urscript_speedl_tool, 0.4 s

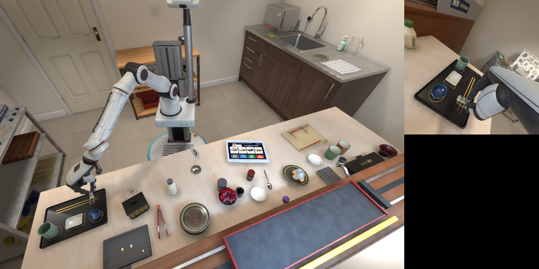R -593 881 446, 1 100 -7, -90 -2 -44, 0, tips 20 52 176, 23 80 178, 9 64 89, -14 61 79, -31 59 72. Base. Camera 985, 0 72 70, 100 0 0

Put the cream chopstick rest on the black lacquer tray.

speedl(in_tool([-0.054, 0.052, 0.120, 0.14, 0.04, 0.30]), a=5)
rq_move(255)
set_thumb([0.000, 0.000, 0.000])
set_index([0.000, 0.000, 0.000])
set_middle([0.000, 0.000, 0.000])
set_ring([0.000, 0.000, 0.000])
set_little([0.000, 0.000, 0.000])
set_base([0.000, 0.000, 0.000])
